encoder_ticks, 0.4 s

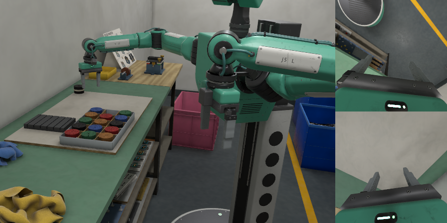R joints 93 80 -98 85 -88 85 -102, 526 -633 93, -1 1 -100, 96 28 0, 70. L joints 32 108 -16 126 112 -94 30, 357 465 268, 0 0 -100, 0 100 0, 110. Torso joints 573. Base. Camera 726 1153 594, -32 -89 -34, -95 32 5
3102,2963,937,3010,1042,3018,886,70,2408,3275,1866,3484,3325,977,2386,110,573,0,0,2048

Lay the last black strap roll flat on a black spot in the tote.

3082,2880,942,2735,1062,3013,702,70,2410,3275,1858,3486,3322,982,2386,110,576,0,0,2048
